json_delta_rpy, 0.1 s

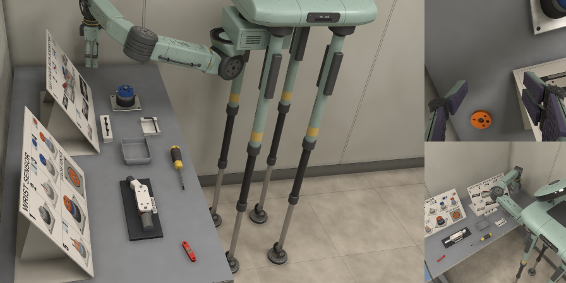R 678 -247 120, -1 0 -100, 26 97 0, 78. Base. Camera 815 1570 1075, -28 -76 -59, -96 27 11

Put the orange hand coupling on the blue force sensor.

{"arm": {"position": {"x": 18.3, "y": -14.7, "z": 0.1}}}
